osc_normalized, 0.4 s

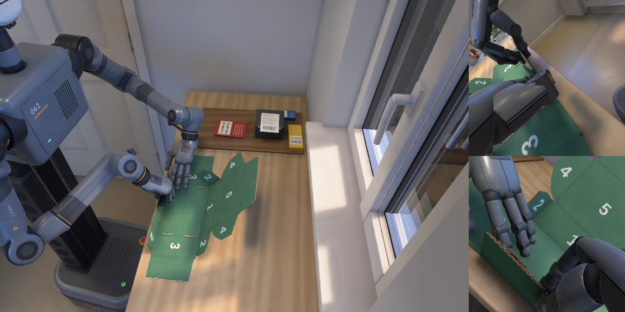R 398 3 879, -10 -2 -99, 95 29 -10, 0, tips 17 36 124, 24 50 125, 6 49 123, -12 45 119. L 412 174 837, -1 0 -100, -3 100 0, 42, tips 64 -91 69, 33 -144 95, 6 -154 99, -22 -144 97. Base. Camera 818 -641 1896, -16 65 -74, 97 24 0

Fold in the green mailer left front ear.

[0.000, 0.000, 0.000, 0.000, 0.000, 0.000, 1.00, 0.000, 0.000, 0.000, 0.000, 0.000, 0.000, 0.000, 0.000, 0.000, 0.000, 0.000, 0.000, 0.131, 0.132, 0.347, -0.010, -0.007, 0.031, 0.14, 0.006, 0.000, 0.000, 0.000, 0.000, 0.000, 0.000, 0.006, 0.007, 0.000, 0.000, 0.000, 0.000, 0.000, 0.000]
